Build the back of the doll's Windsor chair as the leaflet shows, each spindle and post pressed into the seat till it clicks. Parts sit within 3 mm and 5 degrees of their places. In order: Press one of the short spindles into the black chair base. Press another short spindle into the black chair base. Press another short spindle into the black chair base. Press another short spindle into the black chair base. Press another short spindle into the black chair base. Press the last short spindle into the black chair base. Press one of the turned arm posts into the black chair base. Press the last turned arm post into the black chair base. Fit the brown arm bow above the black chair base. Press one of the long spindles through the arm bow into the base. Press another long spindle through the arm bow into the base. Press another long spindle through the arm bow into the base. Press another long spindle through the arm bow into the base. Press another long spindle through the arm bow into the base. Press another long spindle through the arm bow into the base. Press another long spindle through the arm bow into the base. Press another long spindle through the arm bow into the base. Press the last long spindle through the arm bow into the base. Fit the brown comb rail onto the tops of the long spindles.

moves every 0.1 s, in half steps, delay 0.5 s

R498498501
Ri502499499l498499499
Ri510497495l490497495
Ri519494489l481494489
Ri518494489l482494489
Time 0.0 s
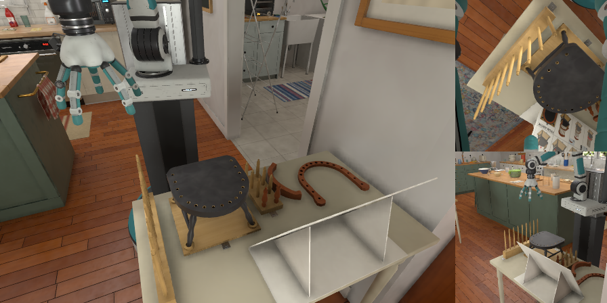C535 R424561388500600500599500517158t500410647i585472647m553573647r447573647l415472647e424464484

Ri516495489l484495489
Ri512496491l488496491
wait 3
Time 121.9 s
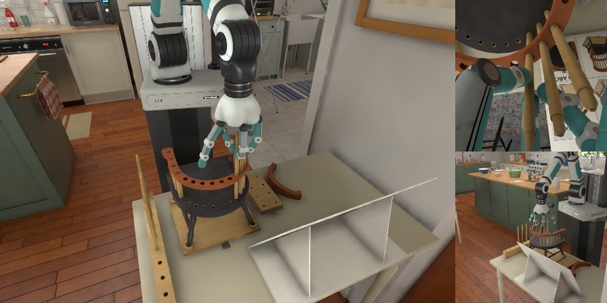C535 R505588376501600498576498435018t500483645i599468640m509513645r489515646l402468640e462469451

R496488501501500502500i501500499
R496468501503500503500
R498442501
R498418501i503499497
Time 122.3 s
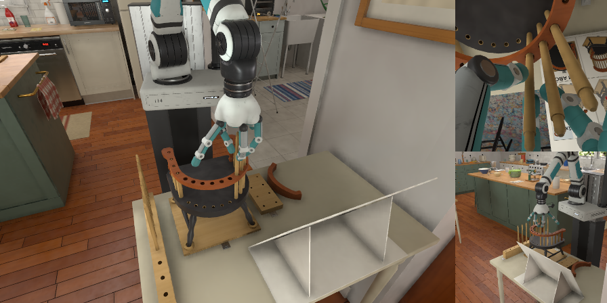C535 R505588376501600498576498435019t500482646i612464630m510514646r489515647l391464632e462469451

R495402503500508500500
R489398501502524501500
R470420496502540501500
R439458487500554500500
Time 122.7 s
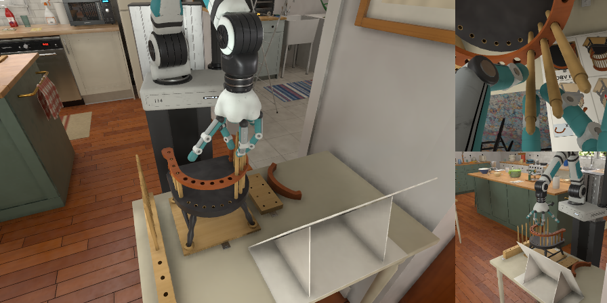C535 R504582376500600499576500435019t500482646i611464631m510514646r490515647l387463629e460468453

R420498483500556500500
R415532484500548500500
R416552480500540500500
R420558475500538500500
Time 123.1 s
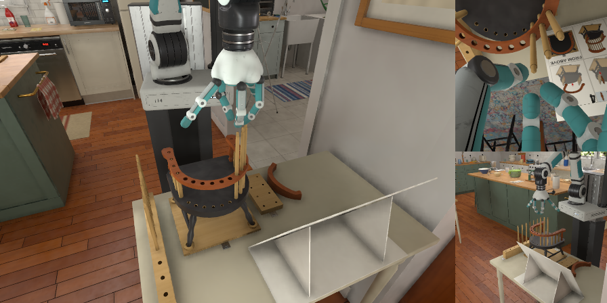C535 R502562376500600500564500423019t500482646i612464630m510514646r490515647l387463629e456465461

R423558470499538502500
R424558466499538502500
R426558460500536500500
R430558455500536500500
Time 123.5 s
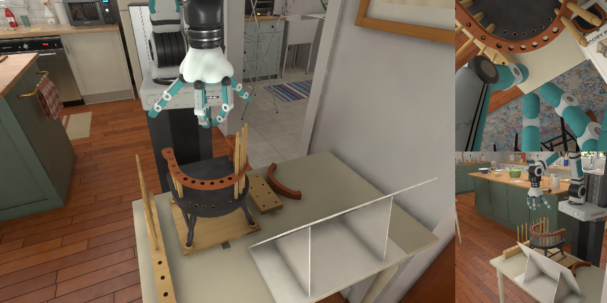C535 R484567372500600500531500405019t500482646i612464630m510514646r490515647l387463629e452465460

R437558453498536501500
R440556454498536501500
R448554462498532501500
R461548470498528501500
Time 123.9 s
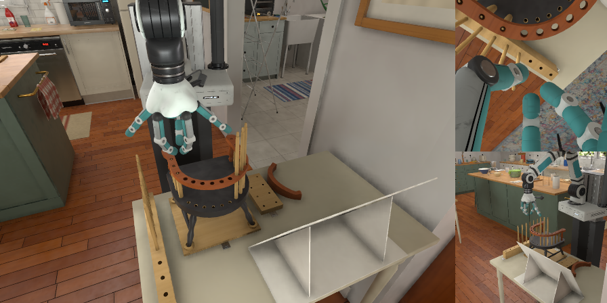C535 R468580363500600501502501400019t500482646i612464630m510514646r490515647l387463629e451468450

R474538480498522499500
R484528489500514500500
R492518498499508502500
hold
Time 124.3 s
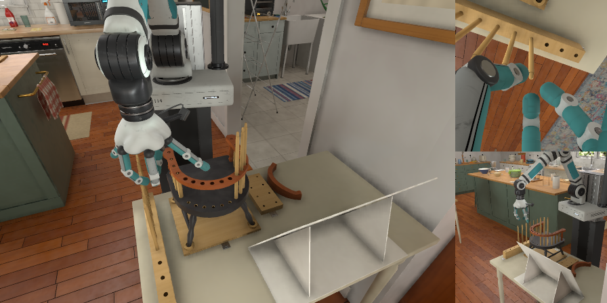C535 R455593353500600500475500403019t500482646i612464630m510514646r490515647l387463629e448473437

R499500502
hold
hold
R499516502
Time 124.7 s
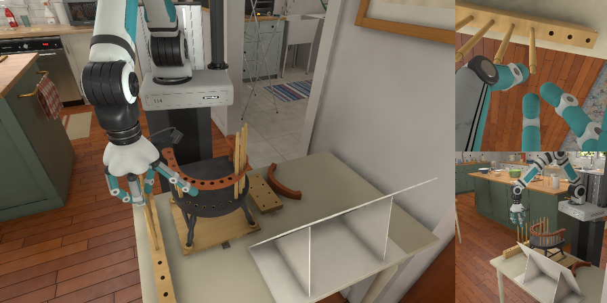C535 R451600350500600500464500407019t500482646i612464630m510514646r490515647l387463629e447476432

R500536500
R500550500
R499556502
R499556504
R499550502t500501500i501500499m499499500r501498500
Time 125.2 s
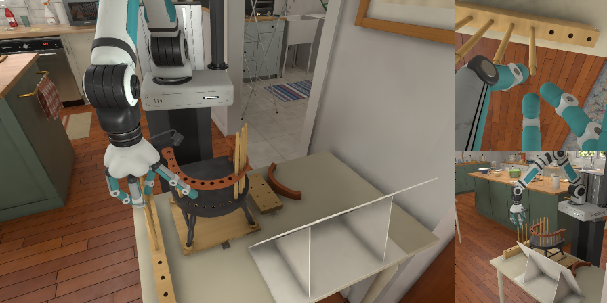C535 R451600350499600500463500407019t500482646i612464630m510514646r490515647l387463629e448477432

R498538501t500505500m497496500r503496500
R498526501r503495500
R499512502t500505500m497496500r503495500
R499502502t500505500i502499498m497496500r504495499
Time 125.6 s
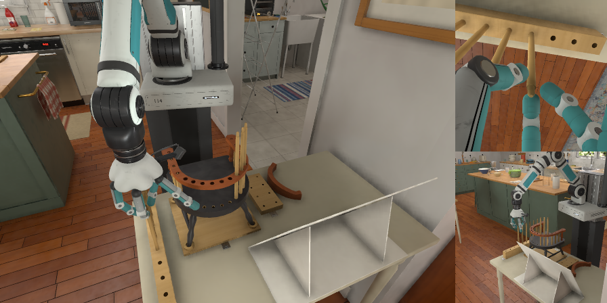C535 R451613350499600500463500407019t500482646i612464630m510514646r490515647l387463629e448482424

Rt500505500m497496500r504495499
Rt500500499r503497500
Rt500510493i499500500m494492493r507491493l502501502
R498500501501500498500t500521485i497501503m488485486r512484486l506502505
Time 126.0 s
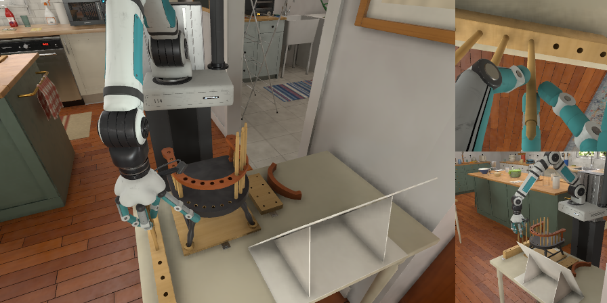C535 R451621350499600500463500407011t500487646i611464631m508511647r492511647l387463629e448485421

Rt500529478i494502505m484480481r516479480
Rt500527479i494502505r515480481l506502505
Ri494502505m486481483l506502505
Rt500526480i494502505l506502505
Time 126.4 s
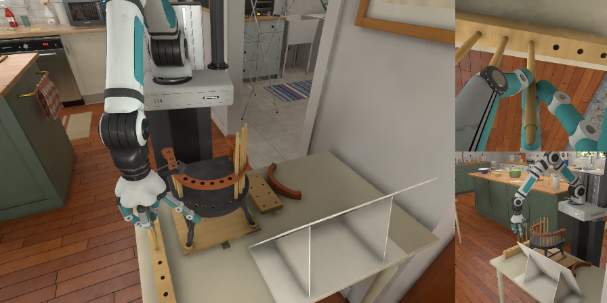C535 R451621350499600500463500407006t500488647i612464630m507508648r494508648l387463629e448485421

R501498502m485481483l506502504
Rl506502504
Rr514479482l506502504
Rl507502504
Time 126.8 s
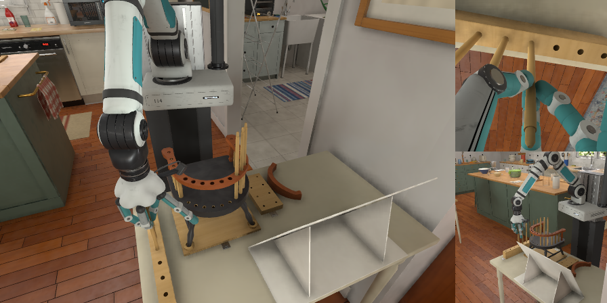C535 R451621350500600500463500407003t500490645i605466636m506507646r495507646l394465634e448485421

Rl507502504
hold
R499488502l504501502
R499468502
